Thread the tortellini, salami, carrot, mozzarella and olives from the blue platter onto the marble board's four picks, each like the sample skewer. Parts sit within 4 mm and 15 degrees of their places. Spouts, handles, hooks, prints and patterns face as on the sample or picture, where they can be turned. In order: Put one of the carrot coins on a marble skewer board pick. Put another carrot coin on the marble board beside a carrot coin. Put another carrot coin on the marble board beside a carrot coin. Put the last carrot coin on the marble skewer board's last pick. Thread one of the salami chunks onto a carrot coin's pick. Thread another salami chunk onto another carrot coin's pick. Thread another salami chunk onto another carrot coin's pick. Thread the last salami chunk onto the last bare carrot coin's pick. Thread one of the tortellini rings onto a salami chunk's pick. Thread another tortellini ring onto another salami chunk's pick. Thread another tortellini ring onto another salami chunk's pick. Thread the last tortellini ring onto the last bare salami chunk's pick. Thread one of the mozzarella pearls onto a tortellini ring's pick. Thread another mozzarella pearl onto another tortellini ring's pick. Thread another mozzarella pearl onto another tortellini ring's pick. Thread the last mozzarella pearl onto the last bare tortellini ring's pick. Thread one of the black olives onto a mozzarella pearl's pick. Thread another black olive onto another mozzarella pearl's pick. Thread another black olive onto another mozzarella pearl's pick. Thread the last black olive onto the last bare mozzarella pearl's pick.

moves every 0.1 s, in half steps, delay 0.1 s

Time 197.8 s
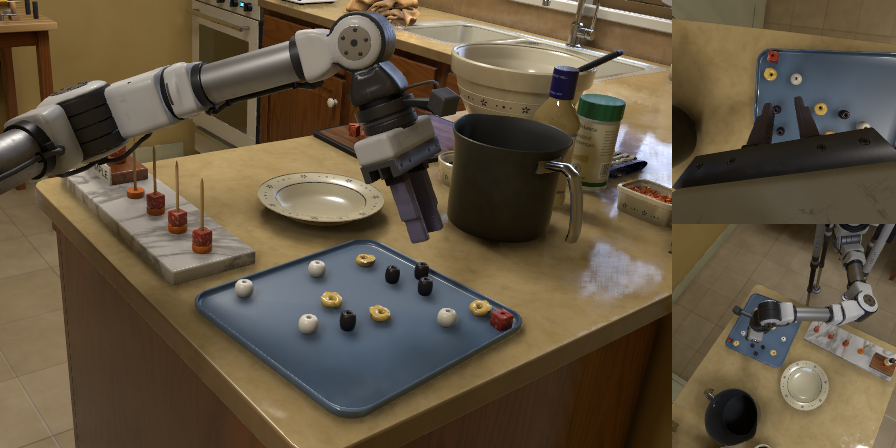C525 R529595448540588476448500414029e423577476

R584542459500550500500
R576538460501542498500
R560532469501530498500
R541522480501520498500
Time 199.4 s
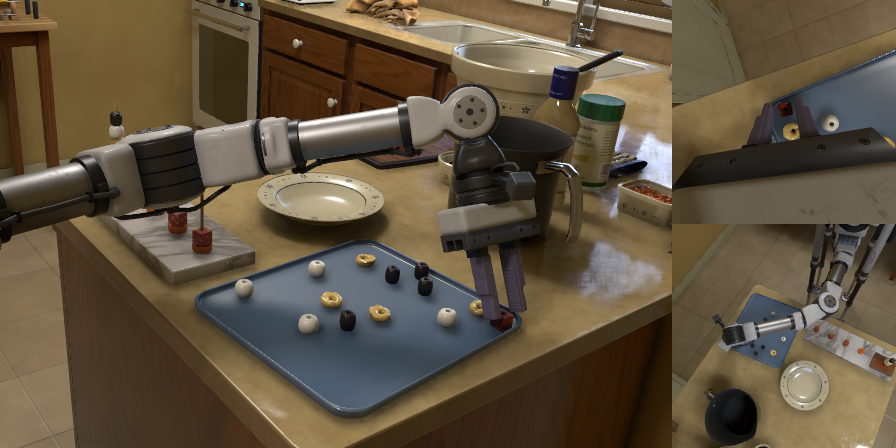C525 R553613437525588460415500447029e450583458

hold
hold
R500500500500500500495
hold
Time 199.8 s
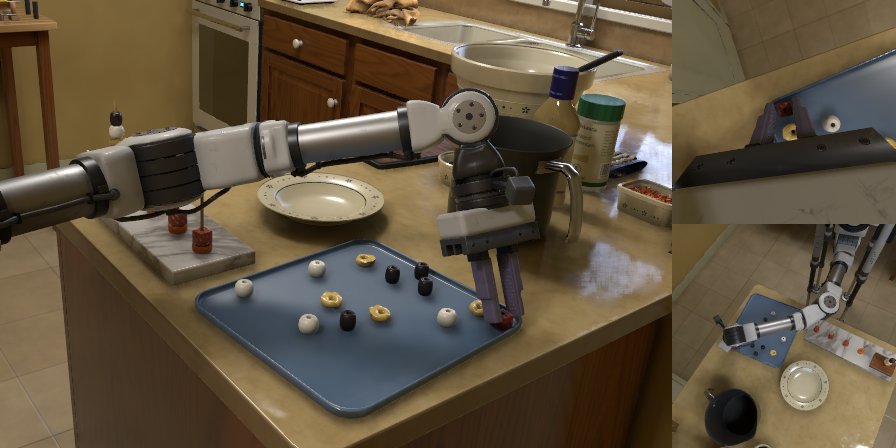C525 R553614437525588460415500447024e450584458

R500500500500500500495
hold
R500500500500500500495
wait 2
R498480499
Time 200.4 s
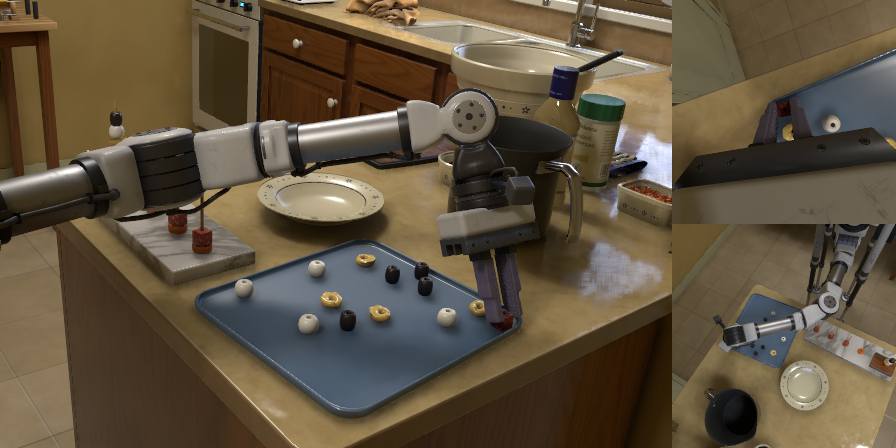C525 R553614437525588460415500447018e450584458

R494458501500498500500
R476446513500490500500
R455444527500480500500
R431450540498474499500
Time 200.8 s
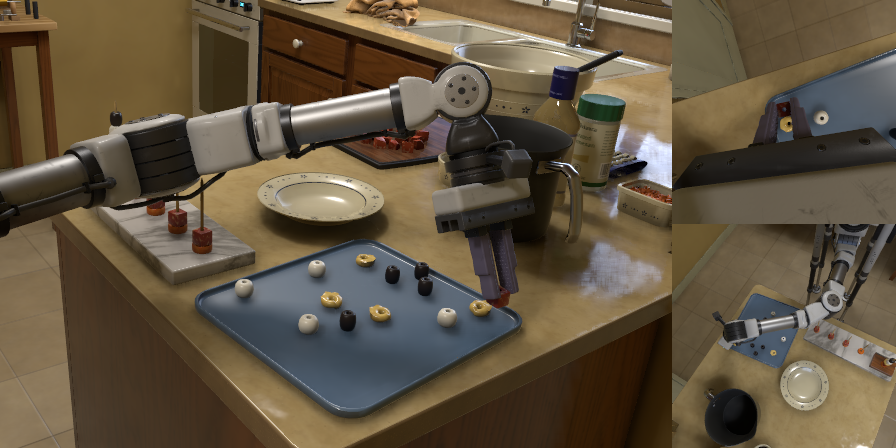C525 R549606438527588462418500442018e448581460

R414460547499468502500
R409468551499464502500e400500560
R409472551500462500500e399502552
R406476552500460500500
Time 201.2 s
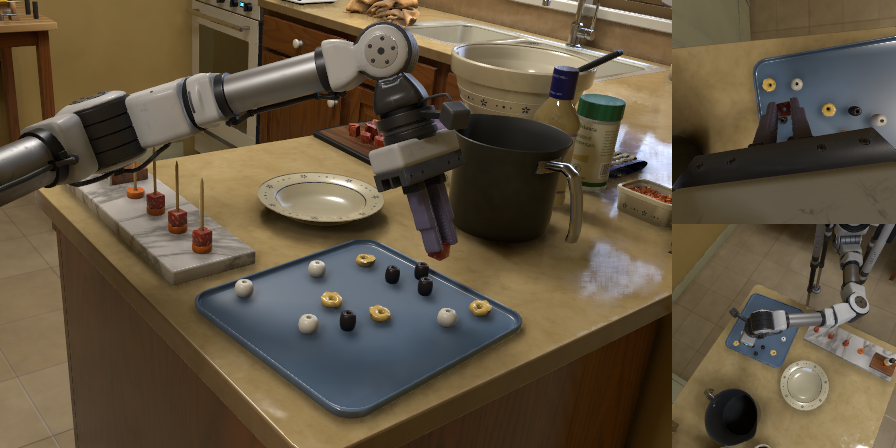C525 R531597448536588470435501424018e429579473

R405478553499458502500
R404480555499456502500
R404482555499454502500
R404484555500454500500
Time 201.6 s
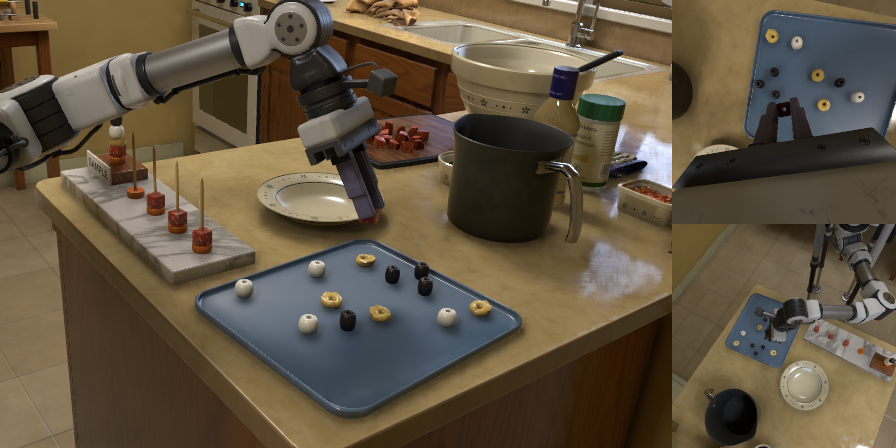C525 R511593460544588483463500407018e406578481

R404484555500454500500
R404486555499452502500
R404486555499450502500
R404484555500452500500e409494488
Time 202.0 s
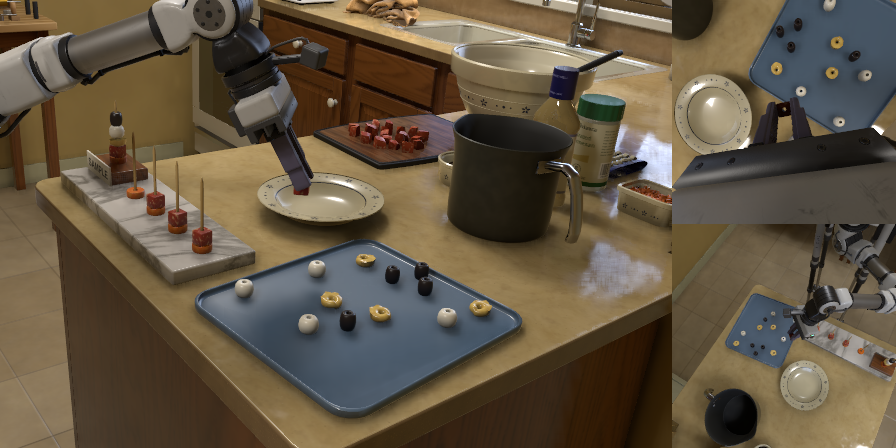C525 R490590472547588499498500400018e382576483

R403484557500452500500
R401488556499452502500
R401488556499454502500
R401488556500456500500
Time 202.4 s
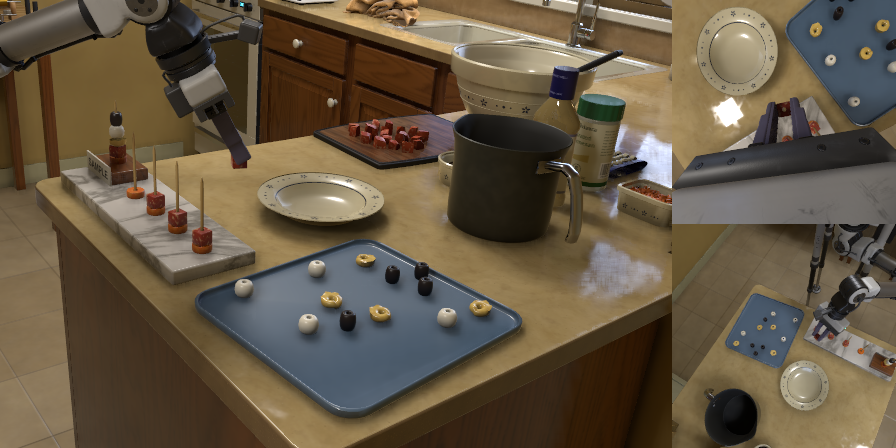C525 R468587484545588515533500406018e362574479

R401488556502458501500
R401488556501460503500
R401490556499462502500
R402492554500466500500
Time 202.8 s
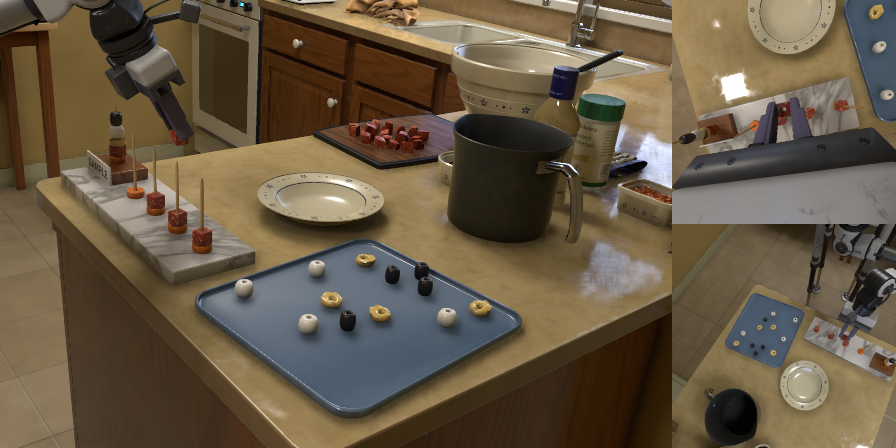C525 R447584496537588528561500420018e345572472

R407494550500470500500
R429498539500478500500
R454500524500488500500
R479502512501494503500e491510496
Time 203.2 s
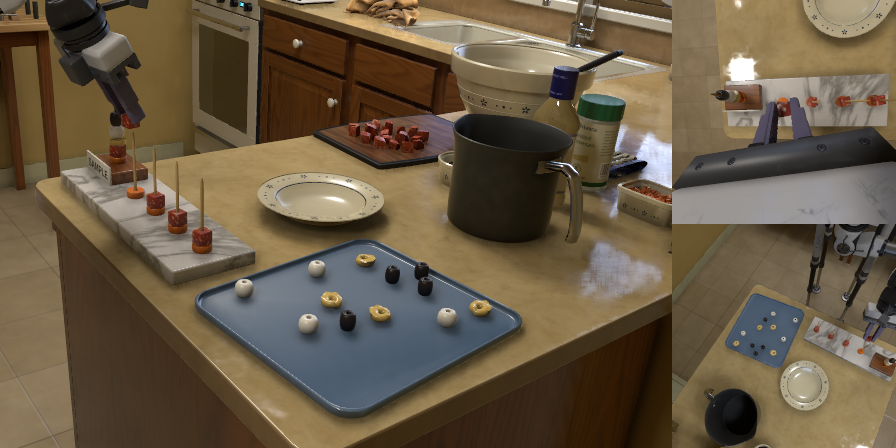C525 R429583505532588535575499434018e333573464

R494500505e501506503
R500500500500500500500e502500501
hold
hold
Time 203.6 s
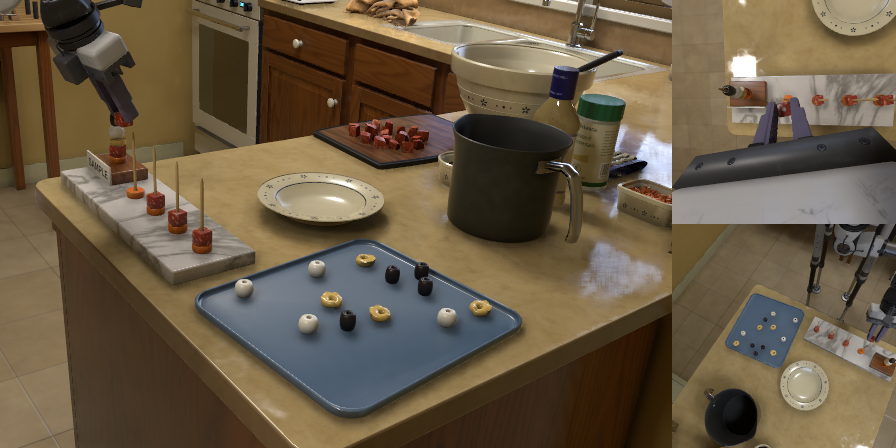C525 R427583506531588536576500435018e332574464

R507502505
R512504511
R511506512
R509506511
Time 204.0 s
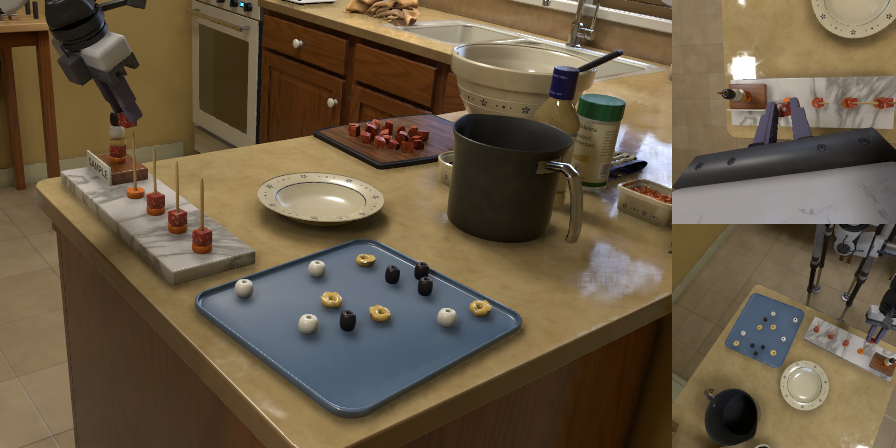C525 R429584508531588535576500435018e333574464

R505508506
R503510502
R502514501
R500520500
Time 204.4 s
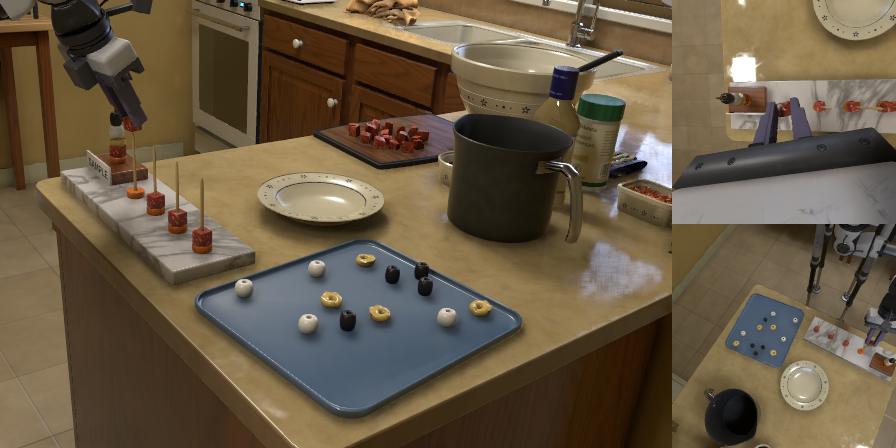C525 R430586509531588536576500435018e334575465

R500534500
R500546500
R500554500
R500556500
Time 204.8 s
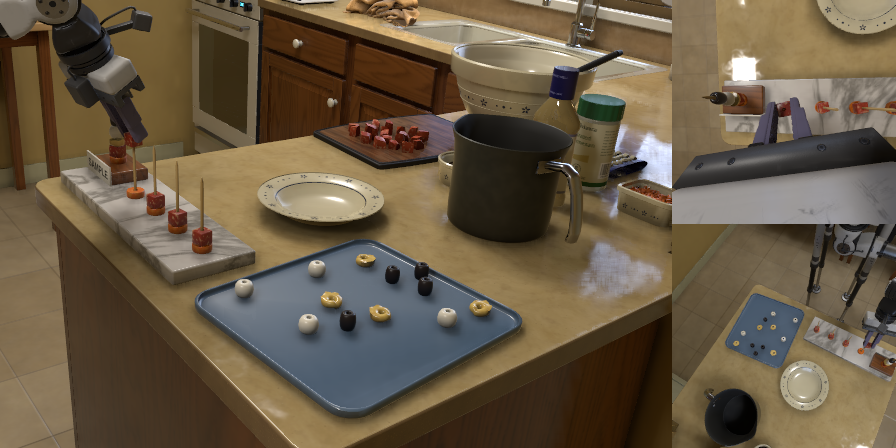C525 R430593509531588536576500435018e333578465

R500556500
R500558500
R500558500
R500554500
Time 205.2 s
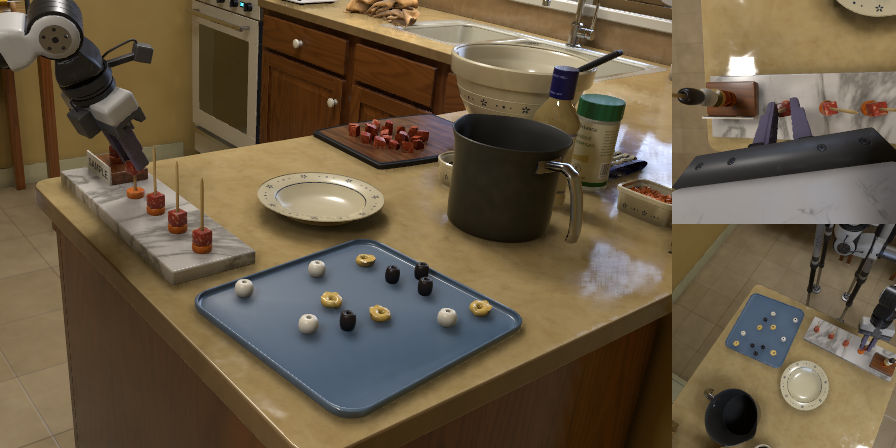C525 R430603509531588536576500435018e331584464

R500540500
R500524500499500502511
R500508500
R500502500
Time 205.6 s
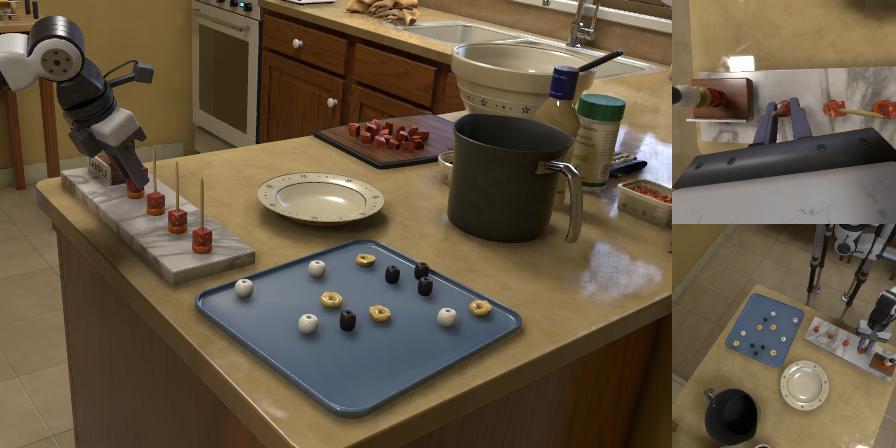C525 R430609509531588536576500435018e330588463

R500500500
hold
hold
hold
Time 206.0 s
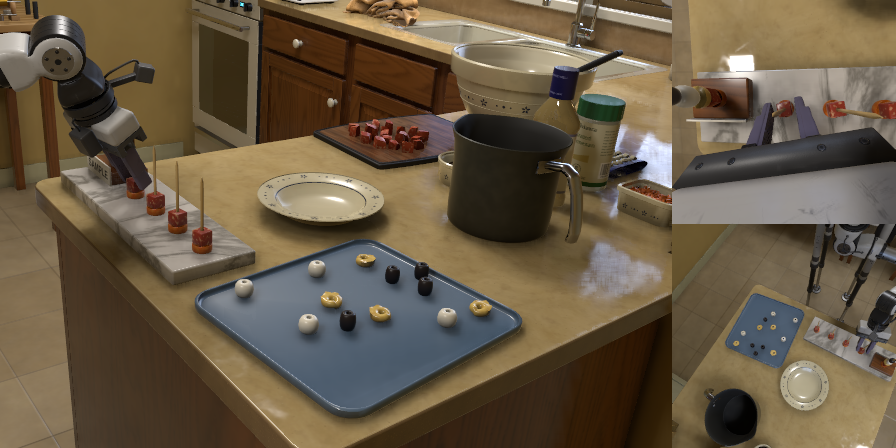C525 R430609509530588536576500435029e330588463

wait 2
R495484497
R491468489
R484458467
R481454446500500500509
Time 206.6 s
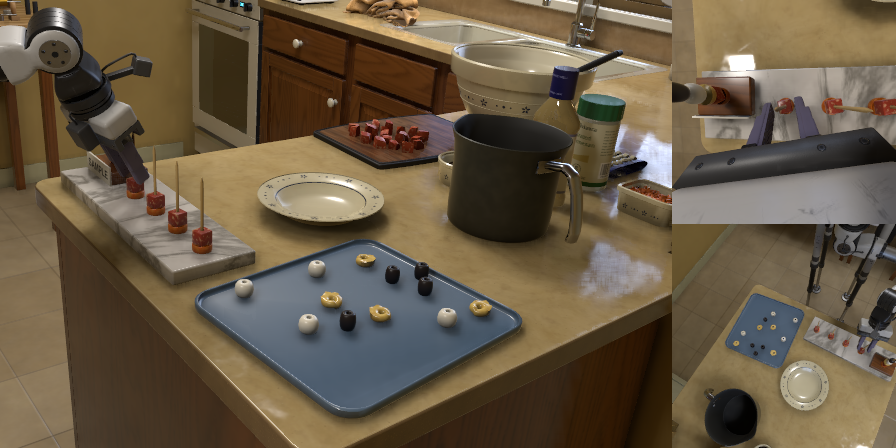C525 R429605508530588536576500435029e330586463

R495456426
R514464413
R537478411
R553490415498498499500
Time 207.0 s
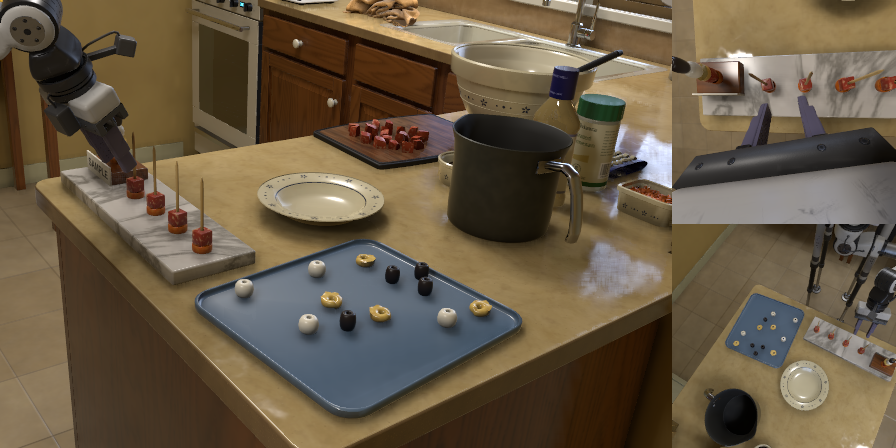C525 R428596493530588536576500435038e327580460

R565502421496494502500
R570508427492490504500
R577514431490484508500e597444550
R579518435487482508500e612448546
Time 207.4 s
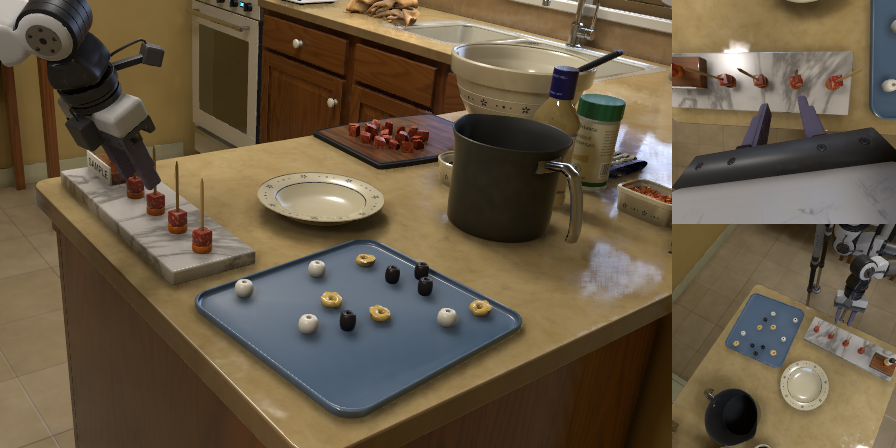C525 R441596476527589535579500438038e339570468

R579520438487480508500e618450537
R580522441487478508500e620456530
R583522443485476507500
R584522446484476506500
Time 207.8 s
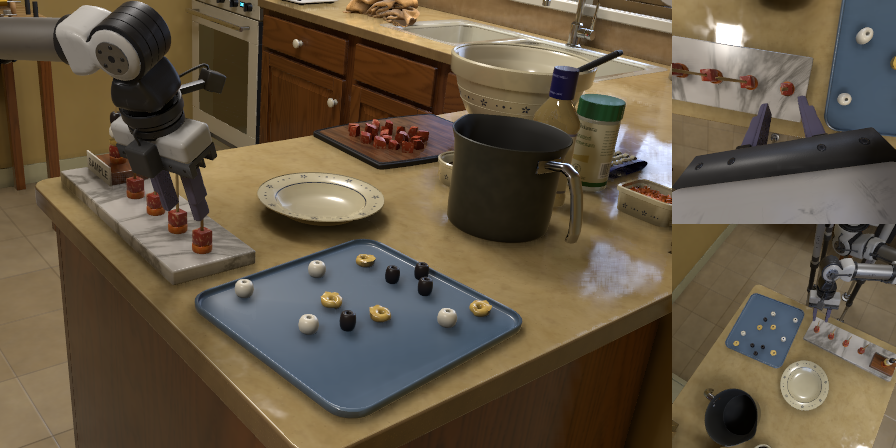C525 R458600462517594530587500451038e364559476

R585522447484476506500
R587522448484476506500
R591520453485478504500
R591518460486478503500
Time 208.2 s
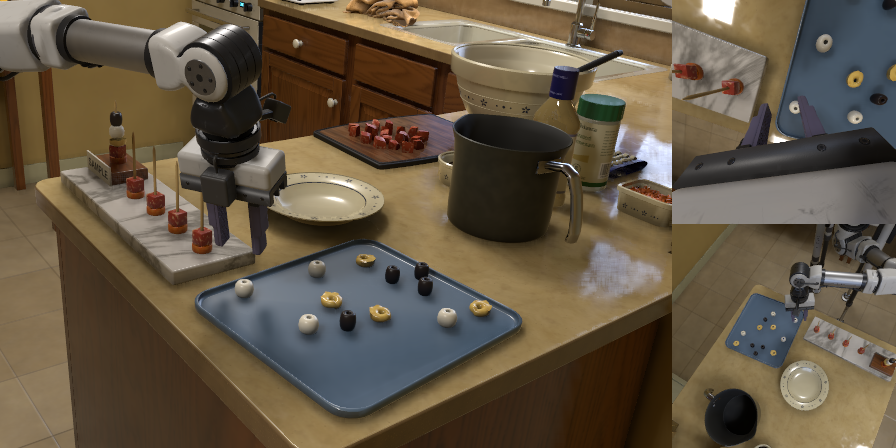C525 R477605451507598521595500468038e391554477

R591518470488482504500
R588516478489484502500e591520485
R568510489493488500500
R544506499496494499500
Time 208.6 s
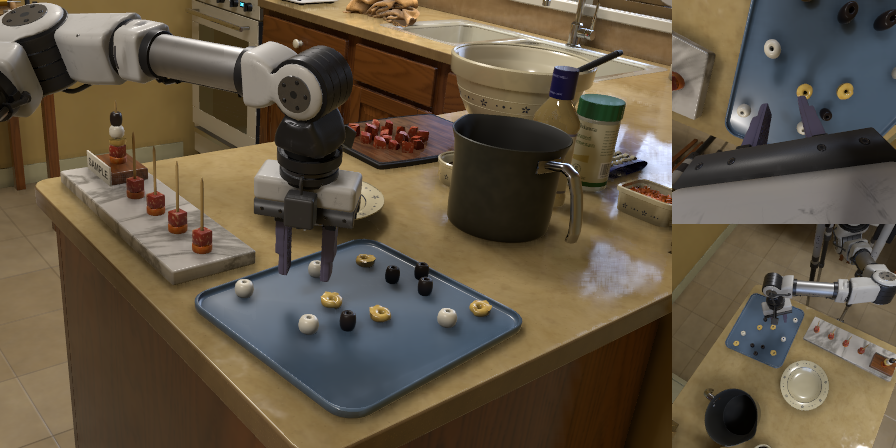C525 R496609444502599512598501482038e413556474

R522502503
hold
hold
hold
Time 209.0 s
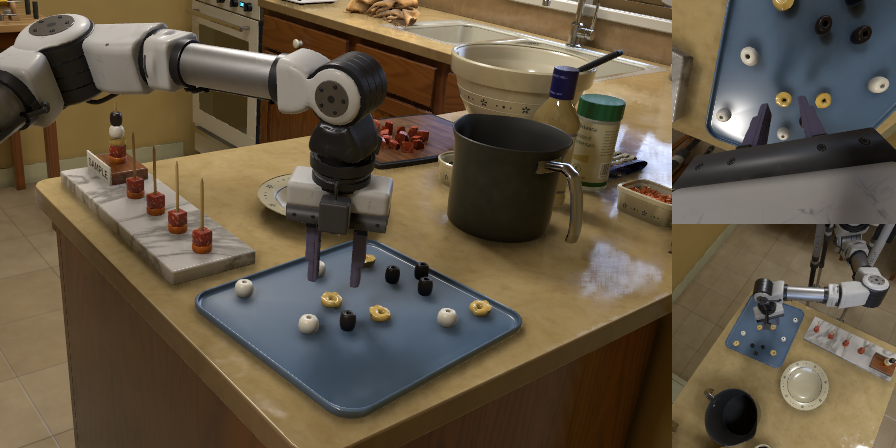C525 R503609444501599510599500485038e419557473

R499510502500496500500
R499522502500492500500
R499528502500492500500
R499530502
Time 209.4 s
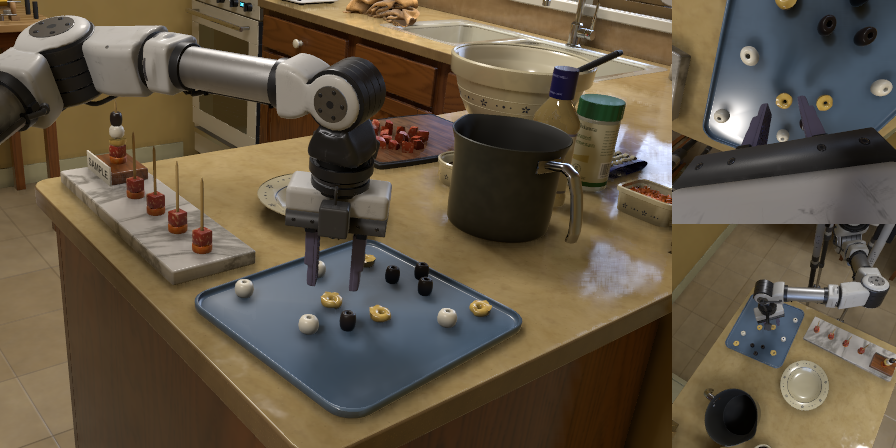C525 R503611444501599510599500488038e419558473

R500524500500498500500
R500516500500500500497
R500510500500500500500
hold
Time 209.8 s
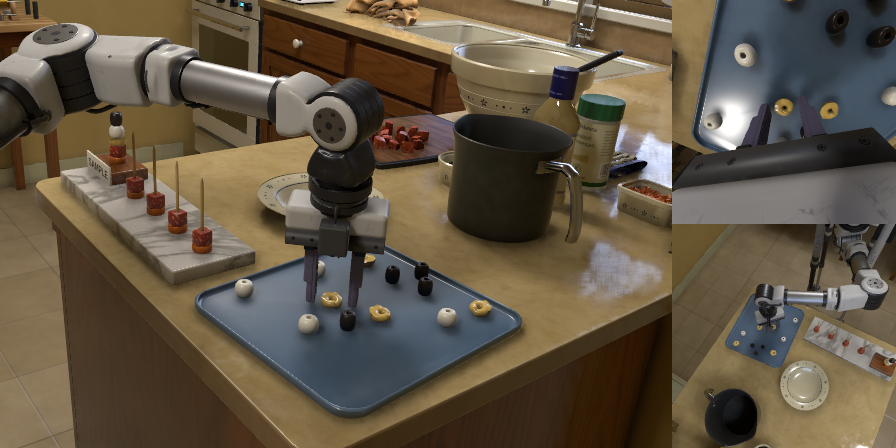C525 R502616444501599510599500490038e419560474

hold
hold
hold
hold
R500500500500500500497
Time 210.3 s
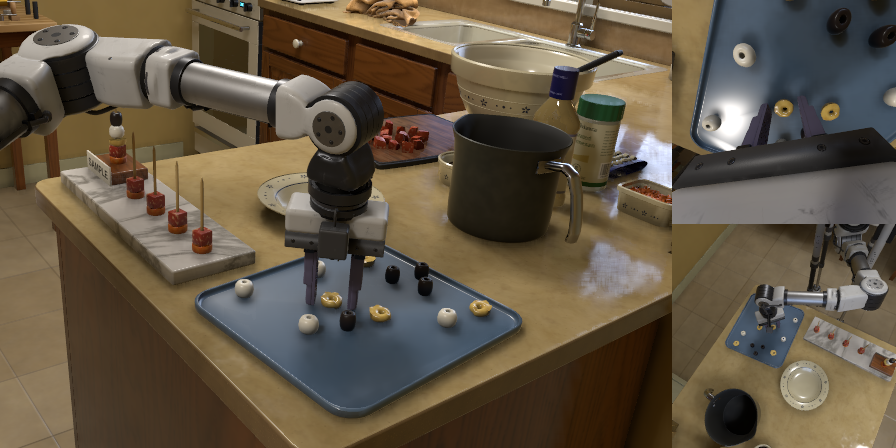C525 R502617444501599510599500490035e419561474

hold
R500500500500500500497
hold
R500500500500500500497
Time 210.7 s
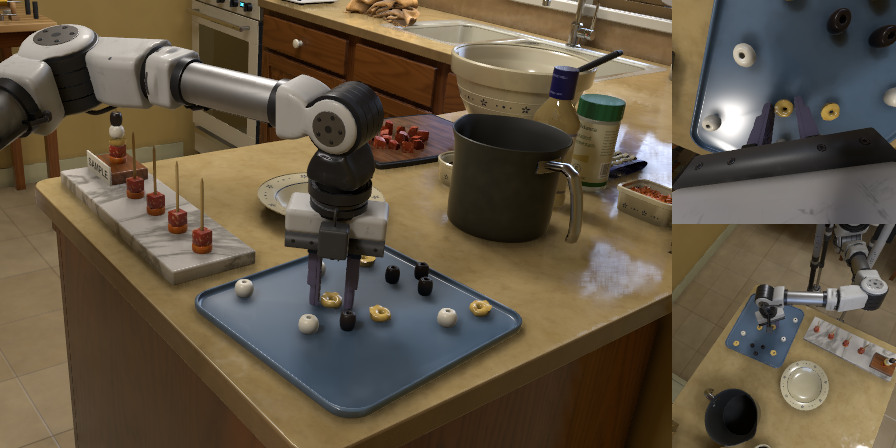C525 R502617444501599510599500490029e419561474

hold
R500500500500500500497
hold
R500500500500500500497
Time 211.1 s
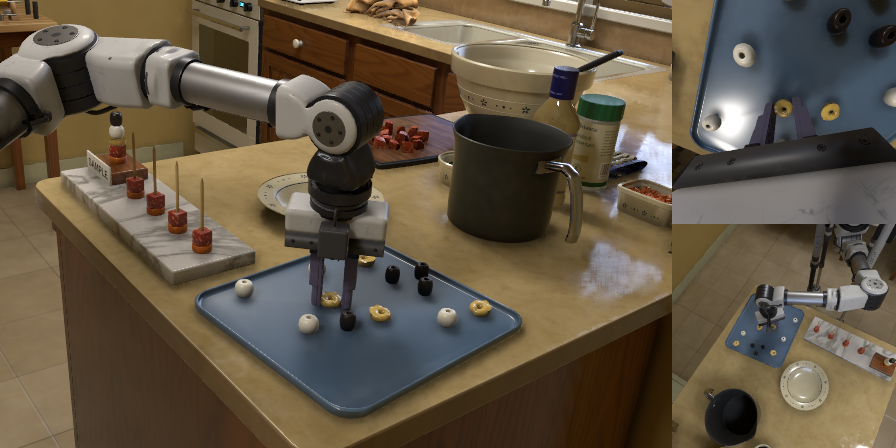C525 R502617444501599510599500490024e419561474

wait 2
R500482500
R500462500500504500500
R495446504500526500500
R489442509501548498500
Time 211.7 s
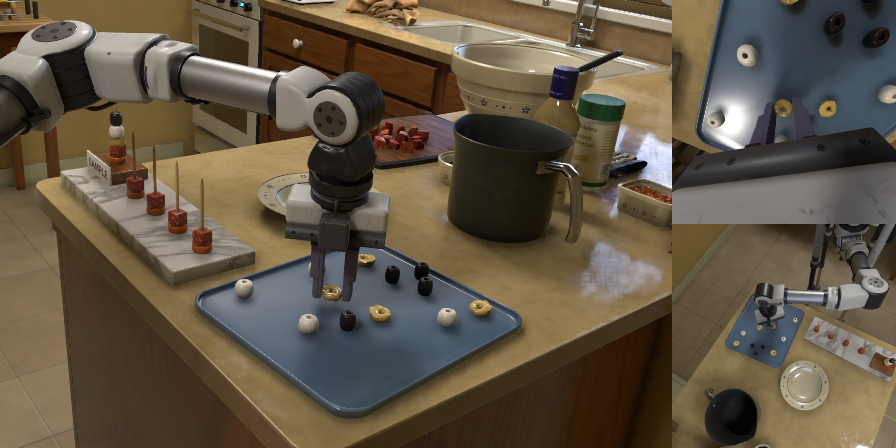C525 R502613444501599510599500489024e419559473

R480448518500560500500
R474456521500566500500
R471466521500566500500
R470474523500566500500e461520517
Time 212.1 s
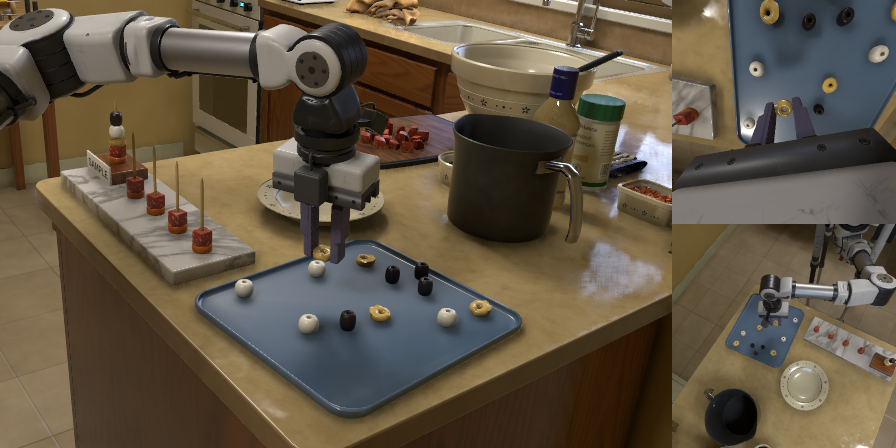C525 R499603447505599509589500455024e412557475

R470478523500566500500
R468482522500566500500
R468482519500566500500
R469484520500566500500
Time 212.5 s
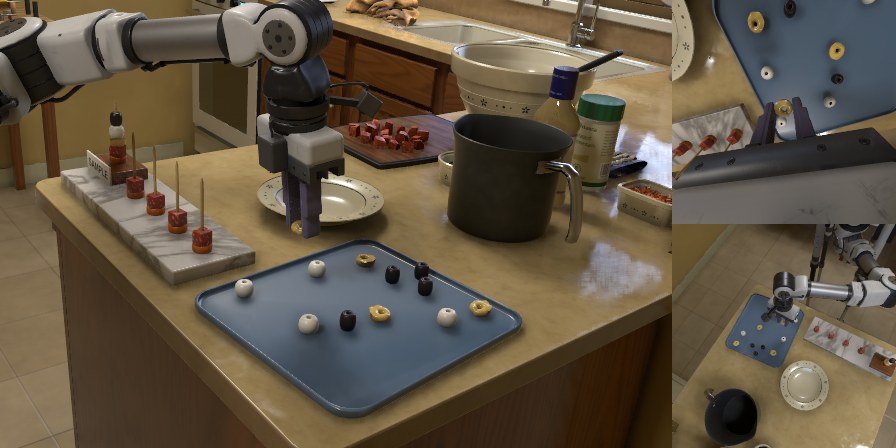C525 R492597452509599506552500415024e403561478

R468486522500566500500e461498504
R466486521500566500500e460492502
R466484518500566500500e466502503
R468486519500566500500e463496501
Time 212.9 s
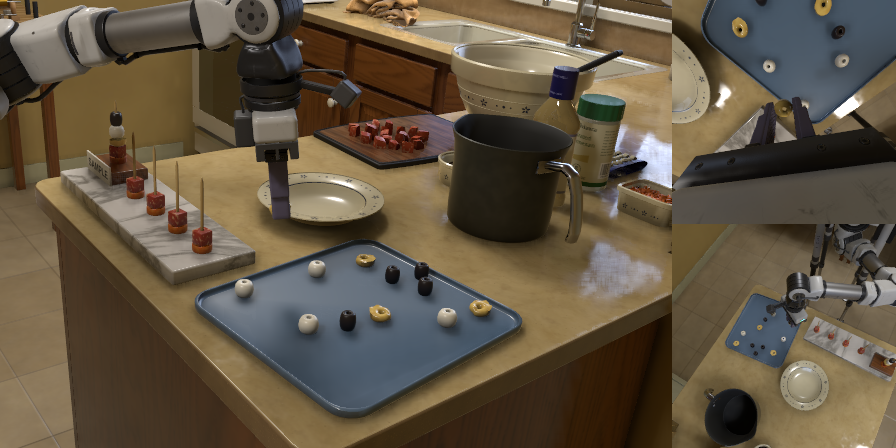C525 R485593456511599501505500400024e395562480

R466486521500566500500e467492499
R464484521502566501500e465490498
R462486523500566500500e465492498
R461486524500566500500e463484494
